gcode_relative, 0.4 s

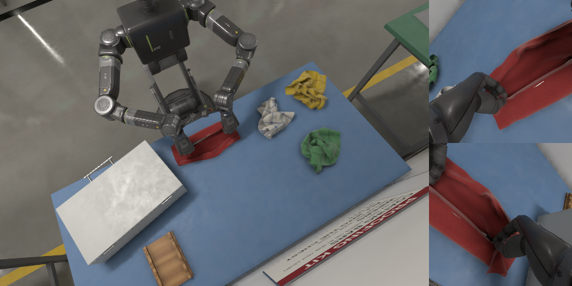R 558 -129 880, -33 -3 -94, 94 12 -33, 0, tips 16 43 123, 24 49 125, 7 48 125, -10 43 56, -22 42 51. L 558 89 880, -34 0 -94, -94 0 34, 0, tips 17 -44 123, 25 -54 125, 6 -50 123, -10 -43 56, -22 -42 51. Base. Camera 1054 -152 2019, -36 12 -92, 46 88 -6

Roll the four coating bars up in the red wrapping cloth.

T1 G91 G1 X4.6 Y-1.6 Z-1.4 A0.2 B-2.4 C7.9 S0.2
T1 M100 (thumb) -1.8 -14.8 7.2
T1 M100 (index) 3.1 13.6 5.6
T1 M100 (middle) 1.2 12.4 4.6
T1 M100 (ring) 0.2 -2.1 3.0
T1 M100 (little) 0.7 -1.0 3.1
T2 G91 G1 X3.1 Y0.0 Z-0.6 A0.2 B-0.7 C0.0 S0.0
T2 M100 (thumb) -2.1 15.7 7.4
T2 M100 (index) 1.3 -9.3 3.3
T2 M100 (middle) 1.2 -9.4 4.0
T2 M100 (ring) 0.1 0.2 1.9
T2 M100 (little) 0.1 0.5 2.1
